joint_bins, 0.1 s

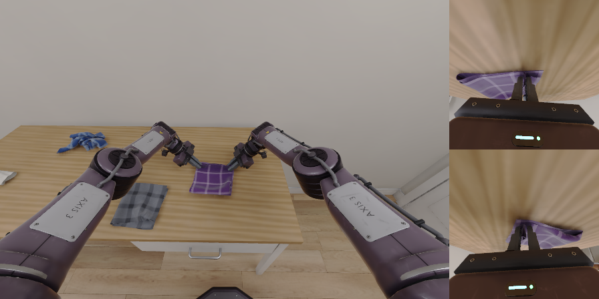R joints 75 0 -121 19 -40 56 30, 648 -29 842, -6 61 -79, -97 -22 -9, 13. L joints 76 7 -129 16 -35 66 29, 657 125 845, -7 -60 -80, 97 -23 8, 6. Torso joints 764. Base. Head 0 45. Camera 139 0 1477, 70 0 -71, 0 -100 0

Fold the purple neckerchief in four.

129 130 133 132 125 122 124 21 129 130 133 131 124 124 123 31 128 128 128 128 128 128
